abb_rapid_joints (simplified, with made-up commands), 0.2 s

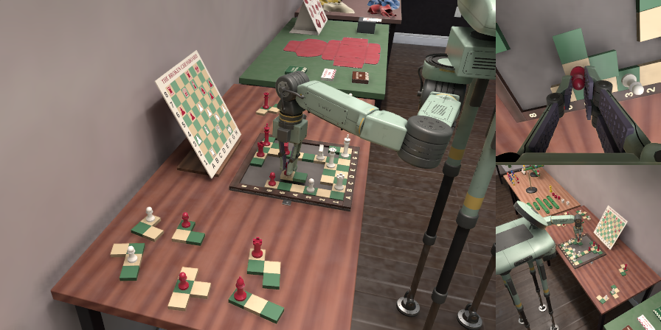R joints -81 94 83 115 84 94 74, 633 173 69, 0 0 -100, -95 32 0, 15. Torso joints 617. Base. Camera 512 1240 731, 19 -83 -53, -97 -22 1
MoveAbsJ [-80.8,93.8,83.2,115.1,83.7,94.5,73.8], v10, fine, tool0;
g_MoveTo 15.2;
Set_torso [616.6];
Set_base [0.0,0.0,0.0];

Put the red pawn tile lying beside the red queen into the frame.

MoveAbsJ [-80.8,93.4,83.9,115.3,84.4,94.1,73.8], v40, fine, tool0;
g_MoveTo 0.0;
